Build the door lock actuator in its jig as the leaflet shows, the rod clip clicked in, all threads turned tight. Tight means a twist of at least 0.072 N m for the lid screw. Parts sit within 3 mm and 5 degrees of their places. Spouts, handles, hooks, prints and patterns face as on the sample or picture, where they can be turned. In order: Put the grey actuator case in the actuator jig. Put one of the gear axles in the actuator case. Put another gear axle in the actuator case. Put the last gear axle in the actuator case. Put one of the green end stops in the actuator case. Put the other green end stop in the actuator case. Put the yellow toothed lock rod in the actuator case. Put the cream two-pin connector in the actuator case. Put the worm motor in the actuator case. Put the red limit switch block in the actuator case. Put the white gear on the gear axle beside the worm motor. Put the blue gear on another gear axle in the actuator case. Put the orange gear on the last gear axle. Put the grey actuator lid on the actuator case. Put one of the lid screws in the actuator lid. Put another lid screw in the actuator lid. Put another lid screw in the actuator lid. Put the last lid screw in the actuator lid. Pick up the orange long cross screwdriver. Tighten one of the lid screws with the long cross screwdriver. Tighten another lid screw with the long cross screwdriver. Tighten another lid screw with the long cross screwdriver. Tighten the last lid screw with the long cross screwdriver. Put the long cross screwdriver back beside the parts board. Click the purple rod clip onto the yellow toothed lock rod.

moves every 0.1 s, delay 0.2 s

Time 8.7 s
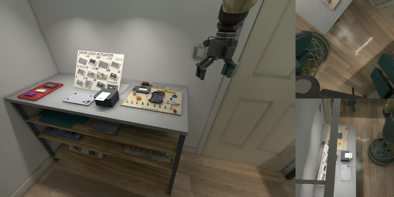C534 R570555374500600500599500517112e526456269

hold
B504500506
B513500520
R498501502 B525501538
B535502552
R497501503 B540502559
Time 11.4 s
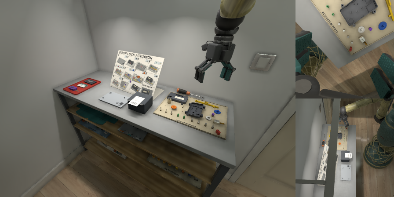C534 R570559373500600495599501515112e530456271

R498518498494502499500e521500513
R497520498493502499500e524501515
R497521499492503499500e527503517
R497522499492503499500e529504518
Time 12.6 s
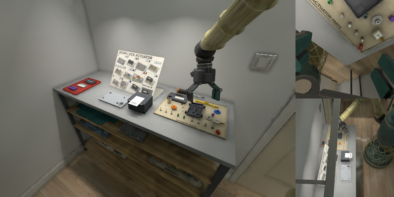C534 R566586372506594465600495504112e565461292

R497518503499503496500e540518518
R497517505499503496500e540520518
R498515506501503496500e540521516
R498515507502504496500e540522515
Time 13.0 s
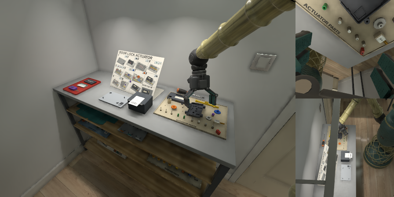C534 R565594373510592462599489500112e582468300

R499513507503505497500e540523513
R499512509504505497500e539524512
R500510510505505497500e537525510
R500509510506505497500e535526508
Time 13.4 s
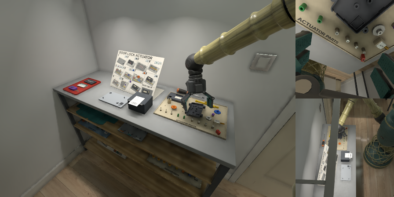C534 R564600376513592464598483494112e598477307

R501507511506506498500e534526506
R502506511506507498500e533526506
R503505512507507498500e532526504
R503504512508507499500e530525503
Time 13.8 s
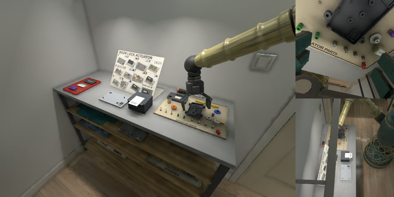C534 R565604381515594470597480484112e613488311

R504503511507507499500e528524501
R505502511507507499500e525523500
R505501511507507500500e523522500
R505500510507507500500e522520499
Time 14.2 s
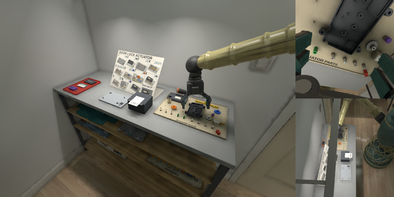C534 R566606386514597479594480471112e626499312

R505499510507507500500e519519499
R505500509506507500500e517518498
R505500508505506500500e514516498
R505499506504505500500e512513498
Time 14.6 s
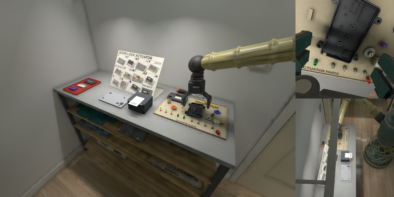C534 R569606391512598487590484459112e635508312

R504498505504505500500e511511498
R503498504503504500500e508509498
R502500503502503500500e506507499
R501500502e504505499
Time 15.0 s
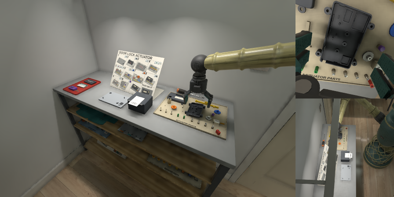C534 R571605393511599492586486452112e641514311

R500499501501501500500
hold
hold
hold
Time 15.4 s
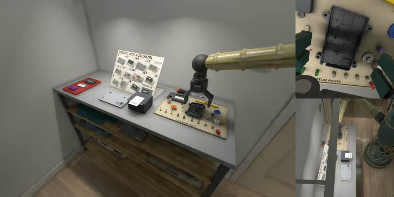C534 R572605394511599493585487449112e642516311

R498506499500499500478
R496512498
R495517498
R496519498
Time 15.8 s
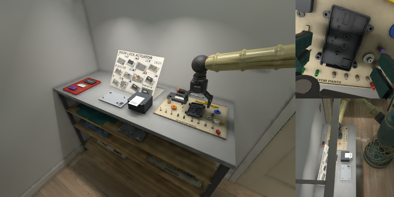C534 R571607394511599494585487450104e642516311

R499516498
R500511499500500501500e504507502
hold
R500501500501500500460
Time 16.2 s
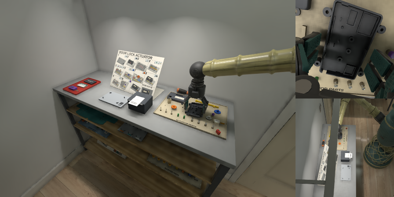C534 R570614393511599494585487450090e641517313

R499499500501500500460
R499499499500500500460
R500499500500500500460
R500499500500500500490
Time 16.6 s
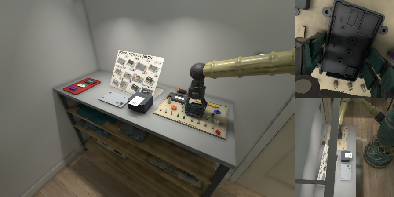C534 R570615393510599494586488450075e643519314

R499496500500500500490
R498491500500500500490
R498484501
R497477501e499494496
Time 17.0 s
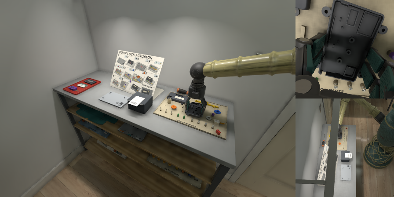C534 R570614393510599494586488450075e642519313

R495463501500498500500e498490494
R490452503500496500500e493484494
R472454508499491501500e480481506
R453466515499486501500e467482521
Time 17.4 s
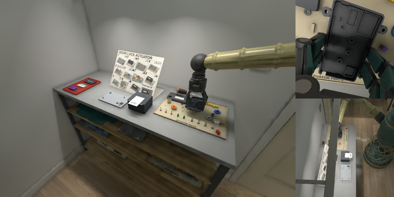C534 R569602394510599495587489451076e642516311

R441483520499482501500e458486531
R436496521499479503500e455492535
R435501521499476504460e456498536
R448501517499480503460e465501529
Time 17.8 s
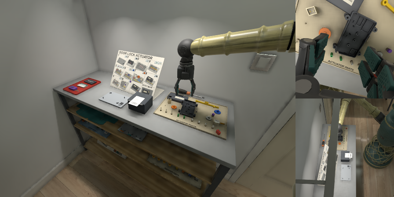C534 R548589401510599495595489472065e629508318

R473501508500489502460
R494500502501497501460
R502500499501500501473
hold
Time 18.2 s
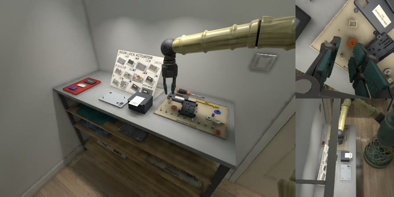C534 R531589406508600496600492495018e615507330

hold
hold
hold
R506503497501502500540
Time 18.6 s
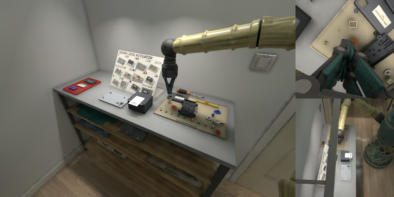C534 R531590406507600496600493495000e615507330

R514508494503505500540
R526514489506510501540
R535519485508513502540e539508475
R540522482508515503540e545514471
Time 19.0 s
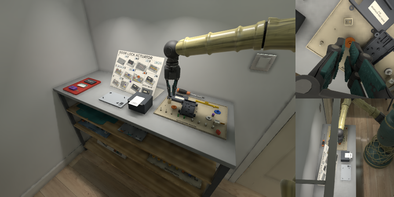C534 R536592405507600499599493489024e618507328

R541522482508515503538e543515470
R535520485507513503500e536514473
R528516487506511502500e530514477
R520511491504508501500
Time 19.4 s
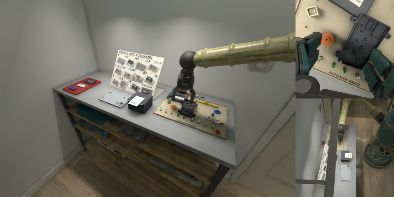C534 R553602397504599510594500467091e635512316

R512506495502505501500
R505503497
hold
R499499500
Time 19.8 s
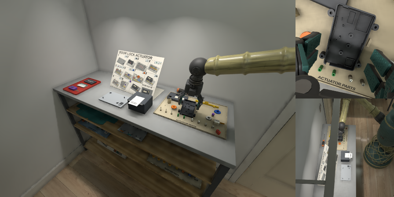C534 R560606394502599515590504457090e645517308

hold
hold
hold
R499499500
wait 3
R500505501
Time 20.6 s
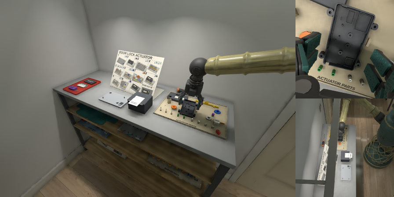C534 R560606394503599514590504458090e645517308

R500511502
R499517503
R499519503
R500515502e502507505
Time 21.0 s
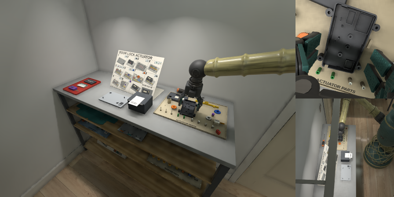C534 R560609395503599514590504458090e645517309

R500510501e503507503
R500505500e502503501
R499501500500500500460e501500500
R499499500500500500460e501500499
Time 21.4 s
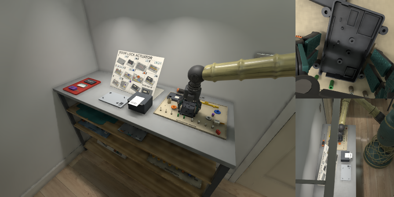C534 R560615396502599514590504458090e645520311

R500500500500500500460e501500499
R500500500500500500460e501500499
R500499500500500500490e501499499
R499496499500500500490
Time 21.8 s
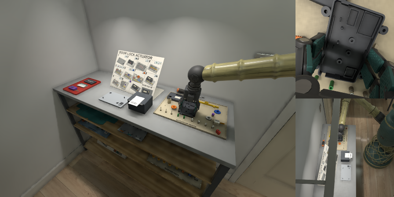C534 R560615396502599514590504458075e645520312

R499491498500500500490
R499484497
R499477497
R497464499500498500500e500491491
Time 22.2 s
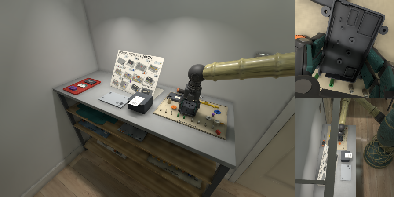C534 R560613395502599514590504458075e645519311

R491454502500496499500e495487494
R475454508499492498500e480480507
R457465514498487498500e465476521
R445482519498483498500e456480532
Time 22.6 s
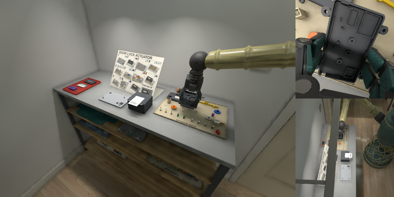C534 R557597396502599515592504462075e644515307

R441494521498480498500e453488537
R440499521498478498500e451494538
R439501521498476498500e451498537
R439500521498475498500e451502536
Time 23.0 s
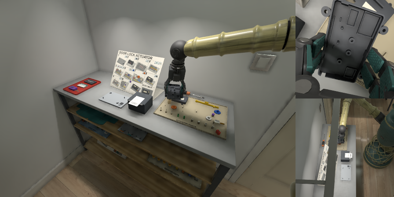C534 R534589404502599511599499488075e626507320

R439500521498474499500e451506535
R439501521497474499500e450509534
R440501522497474499500e449511532
R439500522498474499500e447513529
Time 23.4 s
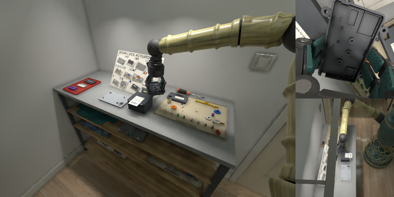C534 R508589413501600507597497525075e604507336

R439500521498474500500e446516527
R438500521498475500500e444518525
R438500522499476500500e442519522
R440501522499479500500e441520518
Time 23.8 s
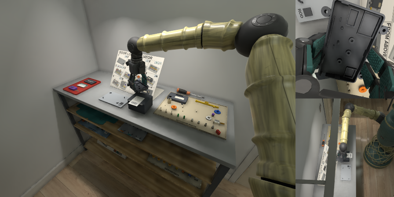C534 R482589422501600503580498560075e581513349

R441503521499481500500e439523516
R445514520500484500500e442527514
R452528518500487500500
R471538512500493501500
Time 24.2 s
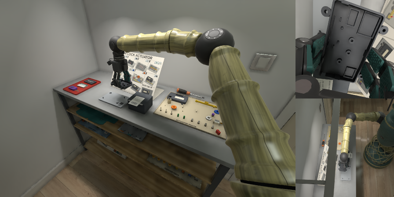C534 R456590431500600500557500582075e555522358

R487541506501497501500
R498534502e500515506
R501524501e503512505
R501513501
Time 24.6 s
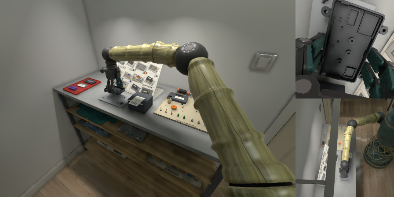C534 R444606435500600500549500587075e539533362

R501505500
hold
hold
hold
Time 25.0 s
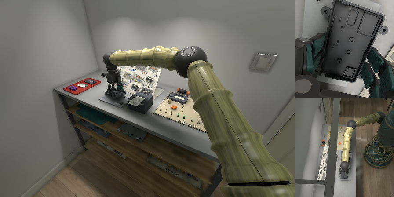C534 R445611435500600500549500587075e540536363

R498501495
R495503489501500500500
R494504486
R494504486501500500500
R497502492
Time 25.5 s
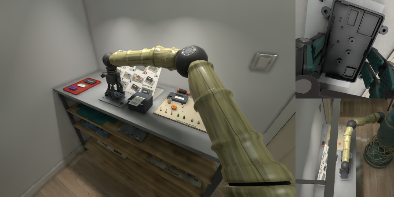C534 R444612433500600501549499587075e540535363

R499501497
R500503499
R500506500
R500506500
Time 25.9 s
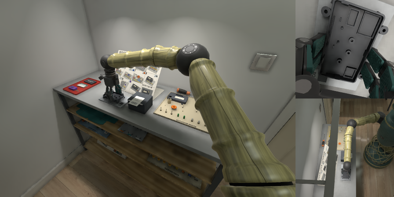C534 R442613430500600502550499587075e541534363

R500504500
R499503500500500500500
hold
R500500500
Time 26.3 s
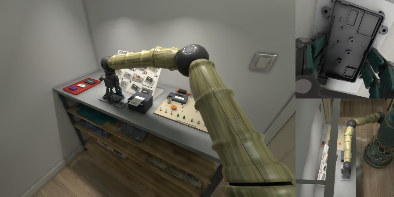C534 R442616430500600502550499587075e541535363

hold
R500500500501500500510
hold
hold
R500500500500500500500
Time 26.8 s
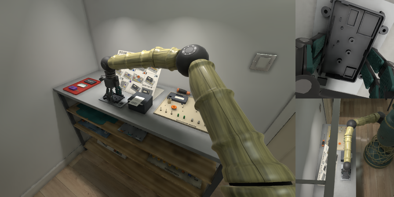C534 R442616430500600502550499587078e541535363

R500499500
R500495500e501501501
R499489500
R500482500
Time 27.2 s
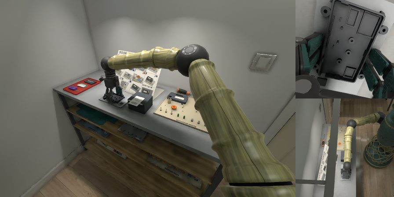C534 R442616430500600502550498587086e541534363

R501475499500501500500
R504462498500503500500e504483493
R510454496501507499500e509477491
R528460490503516499500e527468487
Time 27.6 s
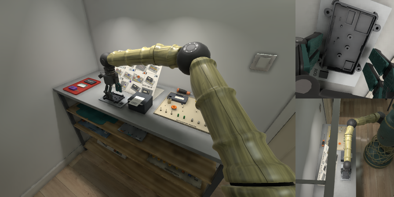C534 R442609430500600502550498587086e541532362

R546473483504525499460e544464484
R558486480504531500460e552465481
R560495480505535500460e552467478
R560500479506538500460e549468475
